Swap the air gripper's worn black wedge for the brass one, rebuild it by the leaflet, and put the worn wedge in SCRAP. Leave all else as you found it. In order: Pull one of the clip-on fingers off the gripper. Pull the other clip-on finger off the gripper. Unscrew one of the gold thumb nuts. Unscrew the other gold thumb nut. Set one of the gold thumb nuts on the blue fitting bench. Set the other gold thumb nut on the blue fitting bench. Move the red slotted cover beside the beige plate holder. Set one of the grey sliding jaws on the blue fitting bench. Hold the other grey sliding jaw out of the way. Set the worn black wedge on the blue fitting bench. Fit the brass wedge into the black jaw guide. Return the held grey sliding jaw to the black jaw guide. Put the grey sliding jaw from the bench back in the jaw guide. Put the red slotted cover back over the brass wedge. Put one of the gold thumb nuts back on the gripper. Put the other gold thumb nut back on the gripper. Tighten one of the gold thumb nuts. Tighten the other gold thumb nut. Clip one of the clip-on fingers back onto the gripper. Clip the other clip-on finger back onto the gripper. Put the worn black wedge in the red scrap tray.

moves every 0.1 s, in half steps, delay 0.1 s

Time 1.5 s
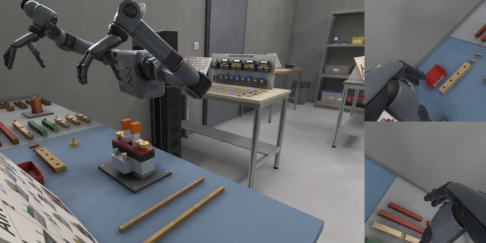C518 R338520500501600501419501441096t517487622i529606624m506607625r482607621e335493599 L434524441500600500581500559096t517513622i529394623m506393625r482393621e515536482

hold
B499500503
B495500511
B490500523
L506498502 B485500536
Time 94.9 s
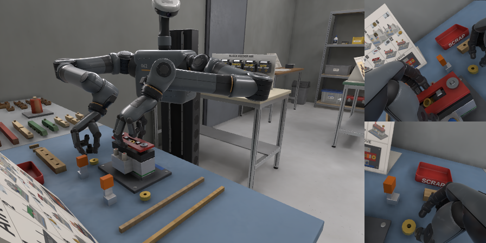C518 R422585431524593471416505446008t517529623i525563625m506544575r487540567e368524520 L461567414494600506569500572044t517484623i526423624m506423624r486457556e566534458

L500502500
L500502500
L500502502
L500504502
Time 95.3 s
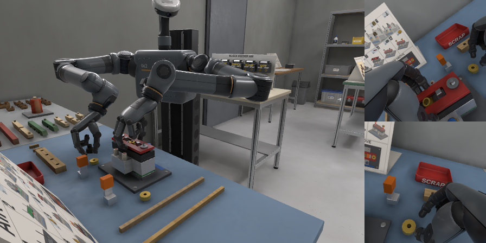C518 R422585431524593471416505446008t517529623i525563625m506544575r487540567e368524520 L461568414494600506569500572044t517484623i526423624m506423624r486457556e566535458

L500504500
L500504500
L500504500
L500504500
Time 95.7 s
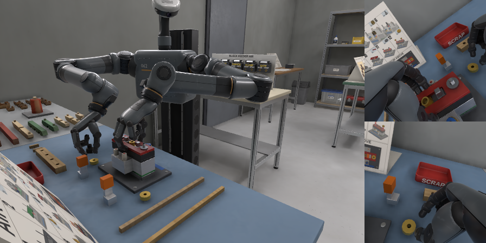C518 R422585431524593471416505446008t517529623i525563625m506544575r487540567e368524520 L461569414494600506569500572044t517484623i526423624m506423624r486457556e567535459

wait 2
Lt502487498i500506499m500506499
L500500500t499500500i500501500m500501500
Lt500501500i500499500m500499500
Lt500501500i500498500m500498500
Lt500501500i500498500m500498500
L500498502t500502500i500497500m500497500
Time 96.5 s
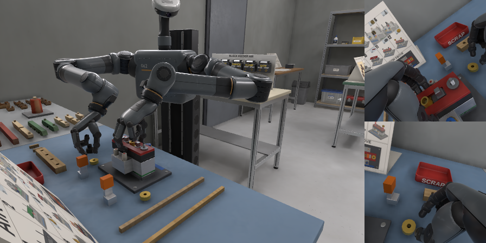C518 R422585431524593471416505446008t517529623i525563625m506544575r487540567e368524520 L461570414494600506569500572049t517487623i526421624m506421624r486457556e566535459

L500488500t500506500i501494500m500494500r500501504
L500480500t500505500i500495500m500495500r500501505
L500476500t500503500r500501505
L500476502r500501505
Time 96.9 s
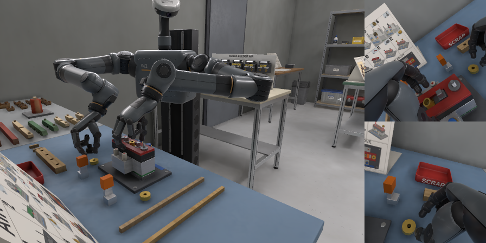C518 R422585431524593471416505446008t517529623i525563625m506544575r487540567e368524520 L461566414494600506569500572059t517492623i527416625m506416624r487458561e566534458

Lr500501505
L500496500r500501504
hold
Lr500500501
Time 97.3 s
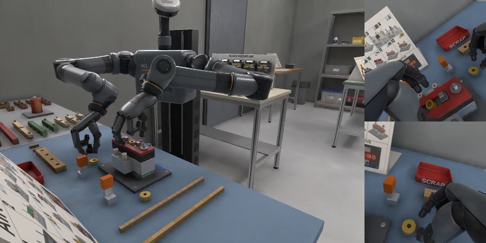C518 R422585431524593471416505446008t517529623i525563625m506544575r487540567e368524520 L461564414494600506569500572059t517492623i527416625m506416624r487460566e566533458

hold
Lt500502501i500497501m500505499
Lt500508501i501490501m500521490
Lt500516500i501484500m500534473
Lt501518498i502483498m500533458
Lm500520466
